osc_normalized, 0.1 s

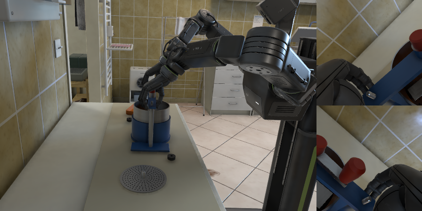R 537 -64 984, 0 0 -100, 100 0 0, 26, tips 12 21 104, 18 59 105, 4 59 105, -11 54 103, -23 56 92. L 536 144 983, 0 0 -100, -100 0 0, 26, tips 13 -21 104, 18 -59 105, 4 -60 105, -11 -54 102, -23 -56 91. Base. Camera 538 997 1275, -3 -95 -32, -100 1 4

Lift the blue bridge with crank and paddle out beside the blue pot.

[-0.002, 0.001, 0.011, 0.000, 0.000, 0.000, 0.73, 0.000, 0.000, 0.000, 0.000, 0.000, 0.000, 0.000, 0.000, 0.000, 0.000, 0.000, 0.000, 0.000, 0.000, 0.000, -0.002, 0.000, 0.015, 0.000, 0.000, 0.000, 0.72, 0.005, -0.011, 0.002, 0.002, 0.008, 0.001, -0.001, 0.009, 0.002, 0.000, 0.006, 0.000, 0.000, 0.000, 0.000, 0.000, 0.000, 0.000]
